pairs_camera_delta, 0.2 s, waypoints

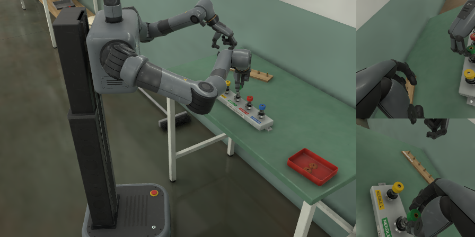R 276 -147 1641, 2 81 59, 32 -56 76, 19, tips 17 26 124, 25 62 125, 6 62 124, -14 43 56. L 223 -338 1754, 2 82 58, -99 -7 13, 25, tips 17 -18 108, 27 -75 109, 6 -44 75, -13 -40 66. Base. Camera 946, -1 -81 -58

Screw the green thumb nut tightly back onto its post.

R: position x=+1 y=+7 z=+5 rotation rx=+0.0 ry=+0.1 rz=-0.1 grip=-15 thumb thumb_x=+2 thumb_y=+13 thumb_z=-3 index index_x=-1 index_y=-10 index_z=-3 middle middle_x=+0 middle_y=-3 middle_z=-1 ring ring_x=+0 ring_y=+0 ring_z=+0 | L: position x=+0 y=+0 z=+0 grip=-1 thumb thumb_x=+0 thumb_y=-1 thumb_z=+0 index index_x=+0 index_y=+0 index_z=+0 middle middle_x=+0 middle_y=+0 middle_z=-1 ring ring_x=+0 ring_y=+0 ring_z=+0 | base forward=+0 left=+0 turn_left=+0.0
